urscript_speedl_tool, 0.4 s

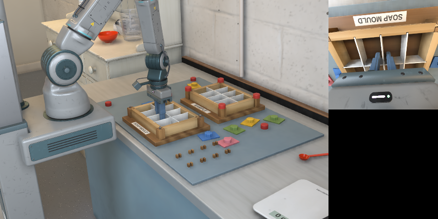R -51 692 1553, 0 100 0, -51 0 86, 17. Base. Camera 742, -2 39 92, 100 5 0

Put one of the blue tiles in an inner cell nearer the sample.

speedl(in_tool([0.000, 0.000, -0.001, 0.00, 0.00, 0.00]), a=5)
rq_move(215)
set_base([0.000, 0.000, 0.000])
